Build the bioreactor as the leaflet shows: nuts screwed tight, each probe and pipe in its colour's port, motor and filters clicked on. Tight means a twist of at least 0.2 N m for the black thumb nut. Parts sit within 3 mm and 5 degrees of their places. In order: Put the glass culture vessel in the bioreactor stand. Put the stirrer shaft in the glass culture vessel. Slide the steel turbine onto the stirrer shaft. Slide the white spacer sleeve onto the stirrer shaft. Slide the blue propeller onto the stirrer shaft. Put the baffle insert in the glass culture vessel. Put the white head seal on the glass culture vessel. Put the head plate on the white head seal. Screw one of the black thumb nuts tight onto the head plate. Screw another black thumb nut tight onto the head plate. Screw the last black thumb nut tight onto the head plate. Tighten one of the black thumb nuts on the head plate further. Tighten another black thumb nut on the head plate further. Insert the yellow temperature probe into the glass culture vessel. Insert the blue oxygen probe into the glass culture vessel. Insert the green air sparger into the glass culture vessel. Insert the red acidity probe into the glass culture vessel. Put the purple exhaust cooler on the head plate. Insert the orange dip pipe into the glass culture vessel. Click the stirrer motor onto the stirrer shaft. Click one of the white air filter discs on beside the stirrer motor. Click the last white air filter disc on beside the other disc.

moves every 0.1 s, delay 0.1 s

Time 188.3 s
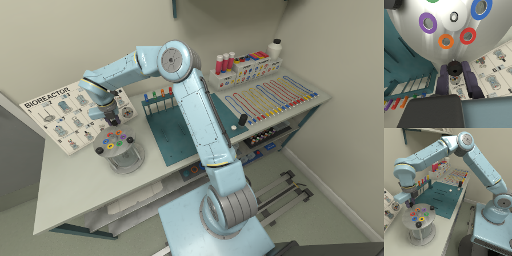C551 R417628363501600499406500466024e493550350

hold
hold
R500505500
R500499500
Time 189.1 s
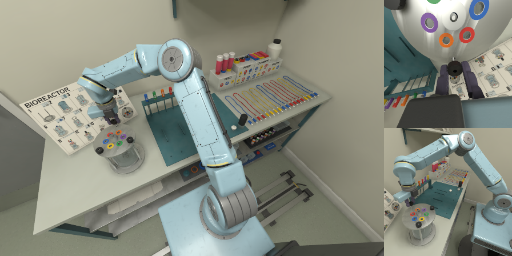C551 R418625363500600499406500466024e493549349

hold
hold
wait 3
R500505501500500499500
R499510501
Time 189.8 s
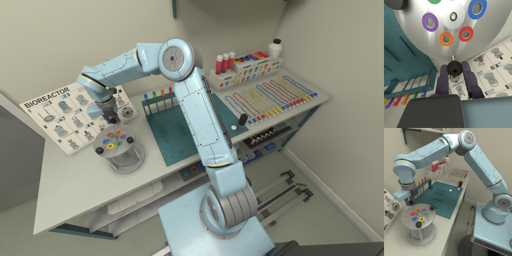C551 R418625363500600499406500466024e494548348

R499512500
R500509500
R500508500
R500510500
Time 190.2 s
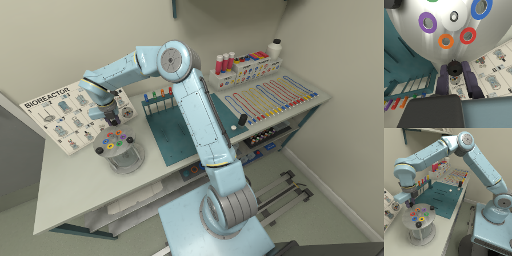C551 R417628363500600499406500466024e492550349

R500511500
R500511500500500499500
hold
R499501500
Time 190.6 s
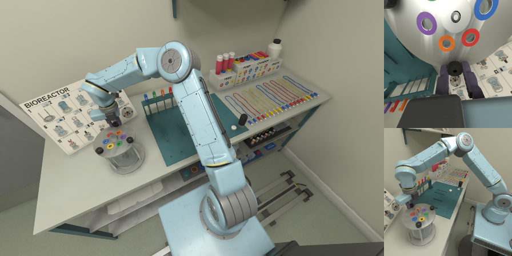C551 R418631363501600499406500466024e492551350

R499501500500502500500
R499501499500512500500e500501500
R500502497500525500500
R499502496500538500500e493489486
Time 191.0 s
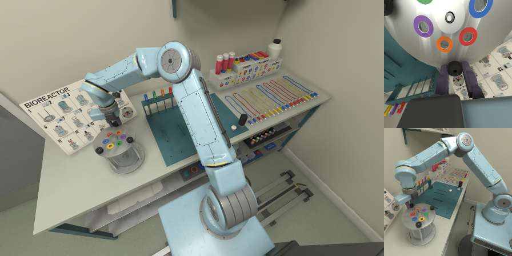C551 R418630363501600499402501478024e492550350

R499502495500548500500
R498502494501552500500
R497502495500551499500
R496502495500552500500
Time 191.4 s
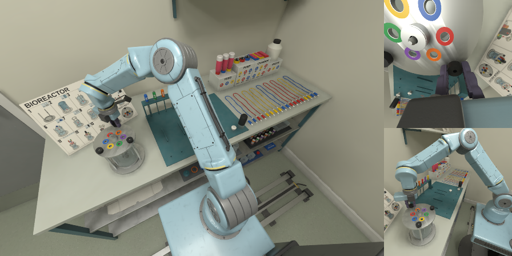C551 R417631360501600499412501547024e490546344

R496502496500553500500
R495502497500554499500
R494502498500554499500
R494501498500555500500
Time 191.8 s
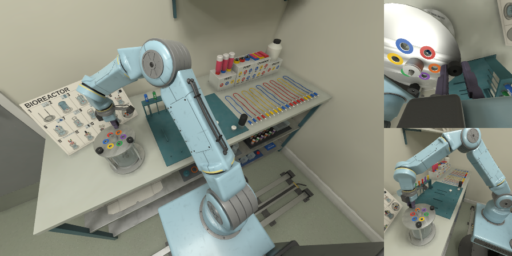C551 R416631359501600499472501596024e486543338

R494501500500556500500
R494501501500556499500e489500491
R495501502500558499500e489501491
R495501503500557500500
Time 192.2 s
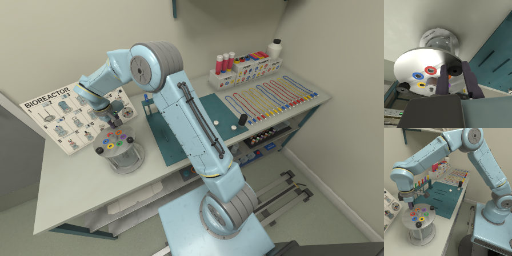C551 R413631359501600499552500585024e481542333

R496501504500558500500
R497501504500557500500
R499501504500557500500
R500501505500557500500
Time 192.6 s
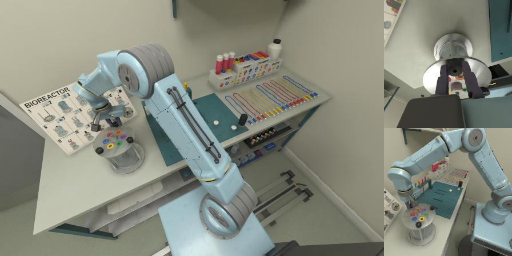C551 R412631361501600500599500517024e476542328

R501501504500558500500
R502501504500557500500
R503501503500558500500
R504501502500557500500
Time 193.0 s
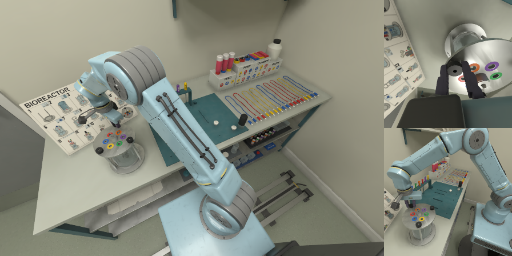C551 R413631364501600500577499437024e472542322

R504501501500556500500
R504501500500549500500
R503501500500539500500
R502501499500526500500e498499496
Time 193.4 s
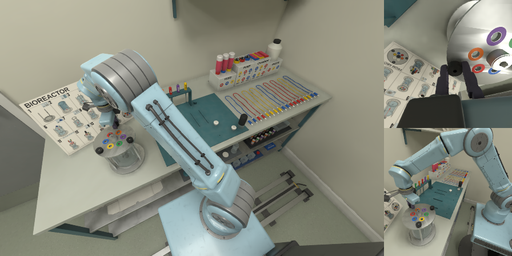C551 R414631365501600499512499401024e469542317

R501501499500513500500
hold
hold
R499501499500500500512
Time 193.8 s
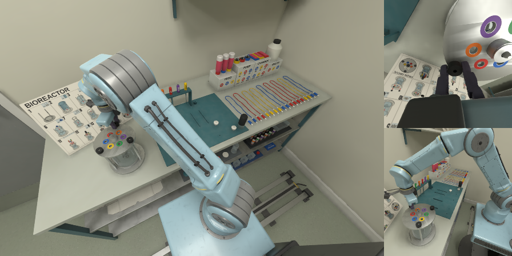C551 R415631365501600499495500400024e468542316

hold
hold
hold
R499500499500494500500
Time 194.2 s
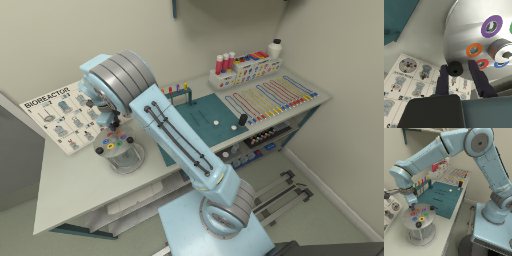C551 R415631365501600500494500400036e468542316

R497500502499483500500
R495500503499468500500
R494500501500455500500
R493499497500447501500
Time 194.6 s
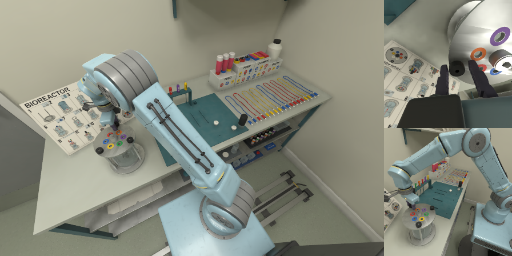C551 R414631366501600499529499404036e469543319

R493499495500443500500
R495500495500444500500
R496500493500444500500
R498500492500444500500
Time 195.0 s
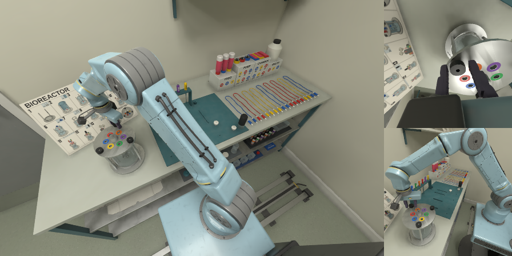C551 R411631363501600499591499458036e472543323

R499500491500443500500
R501500492500444500500
R503500492500445500500e513499512
R504500493499444500500
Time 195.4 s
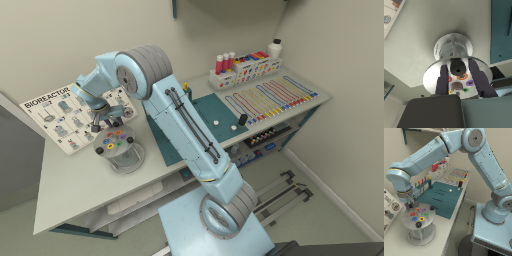C551 R411631360501600500591499542036e475543327

R506500495499444500500
R507500495500444500500
R508500496500444500500
R508499499500444500500
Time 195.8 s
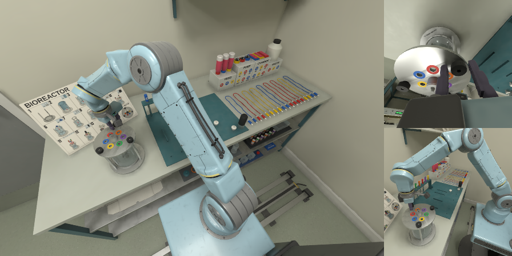C551 R414631357501600499529500596036e481542332

R508500501500445500500
R508500502500445501500
R507501504499447500500
R506500505499449500500
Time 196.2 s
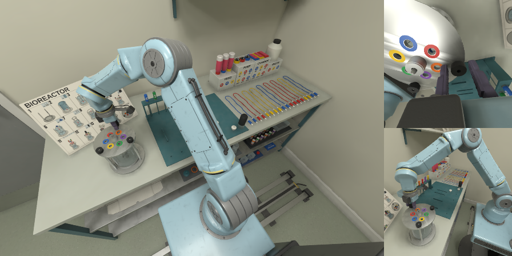C551 R417631358501600500449501586036e486543337

R505500506500449500500e512507516
R504500507500449500500e511509517
R503501508500449500500e510511518
R501500507500451500500e508511516
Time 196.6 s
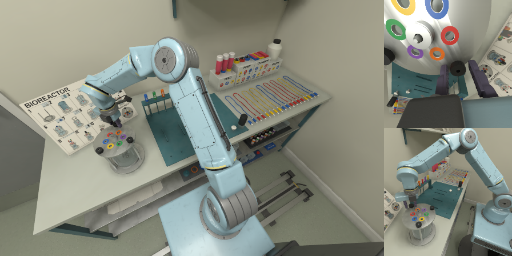C551 R419631361501600499403501526036e491546344

R499500506500457500500e504509511
R497500504499467500500e501507507
R496500502499480500500
R497500501500492500500
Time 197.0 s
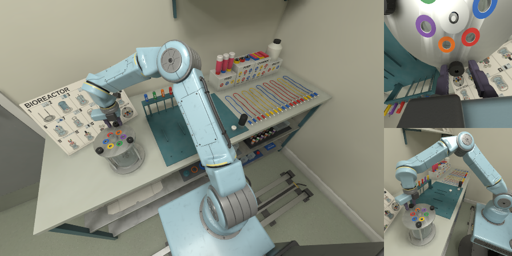C551 R418631363501600499405501469036e493550349

hold
R499500499500500500464
hold
hold
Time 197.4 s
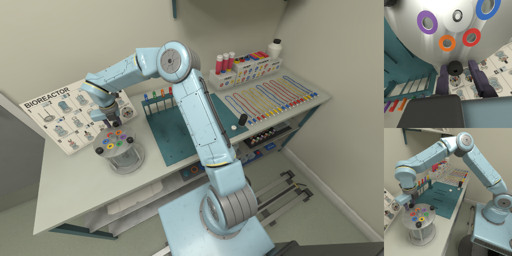C551 R418631363501600499406501465033e492550350

hold
hold
hold
hold
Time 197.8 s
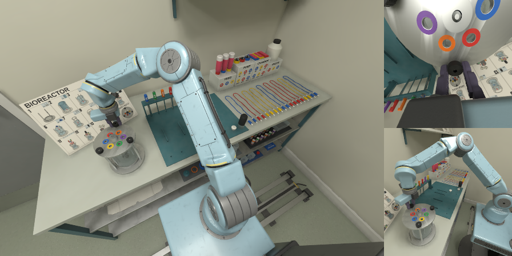C551 R418631363501600499406501465024e492550350

R500500498500509500500
R500500497500522500500
R500500495500535500500
R499500494500545500500
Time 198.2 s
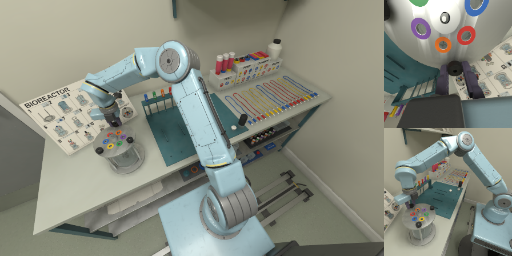C551 R418631362501600499401501487024e492550349

R498500494500550500500
R497500494500551500500e494494490
R496500495500552500500
R495500495500552500500
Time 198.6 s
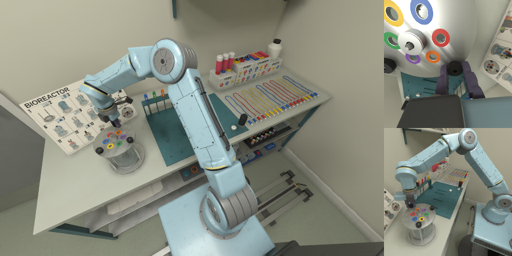C551 R417631360501600499418501558024e490546344

R495500496501552500500
R494500497500552500500
R494500498500554500500
R494500499500555500500
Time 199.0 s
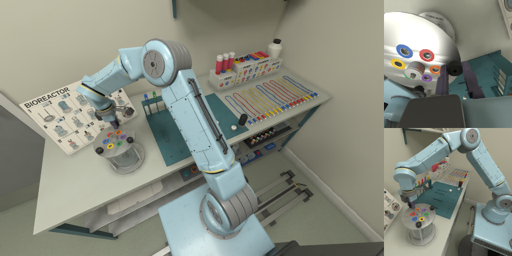C551 R416631359500600499484501599024e486544339

R494500500500554499500
R494501502500555499500e489500491
R495500503500555500500e490500491
R496501504500557500500e489500489
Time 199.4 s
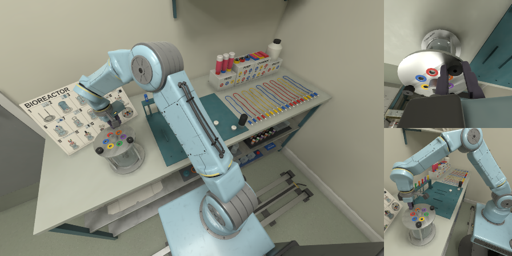C551 R413631359501600499561500579024e481543333

R496501504500558499500e489500489
R498501505500557499500
R499501505500557499500
R501501505500557499500
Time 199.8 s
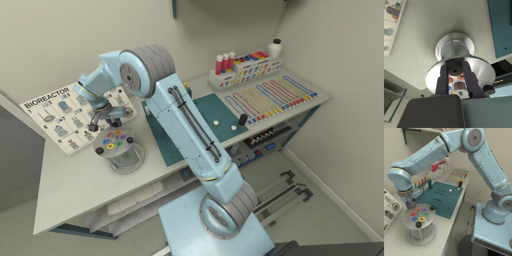C551 R412631362500600499600500505024e477543329

R502501505500556499500
R503501504500555499500
R504501503500555499500
R504501502500549499500
